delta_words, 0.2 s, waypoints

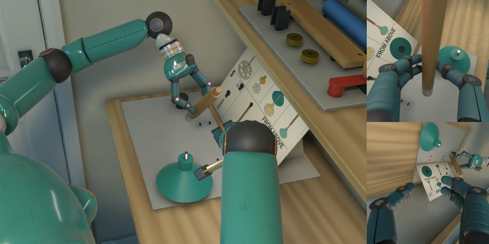R 120 585 620, 7 73 68, -52 -56 65, 48, tips 0 -33 146, 12 32 147, -12 32 147. L 67 736 974, 48 72 -50, -82 16 -55, 21, tips 0 22 144, 12 -16 146, -12 -16 146. Base. Camera 944, 2 63 77, 100 -3 0

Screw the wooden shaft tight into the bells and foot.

R up 6 away 7 tipnear 6 ccw 12 tipright 13 open 2t500500500i500501500m500501500 L left 7 up 14 near 16 tipnear 7 ccw 1 tipright 3 close 15t500478490i500520492m500520491 B500500500
